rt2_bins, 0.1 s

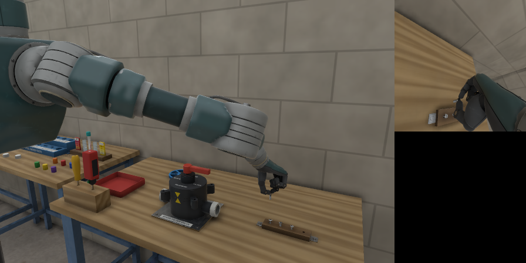R 592 -432 101, -9 -13 -99, 86 -51 -1, 0, tips 17 34 107, 19 55 108, 6 43 68, -10 41 61, -21 40 55. Base. Camera -266 -640 538, 84 49 -24, 50 -87 -1

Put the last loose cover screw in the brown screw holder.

0 122 110 124 128 128 128 254 128 128 128 128 128 128 128 128 128 128 128 128 128 128 128 128 128 128
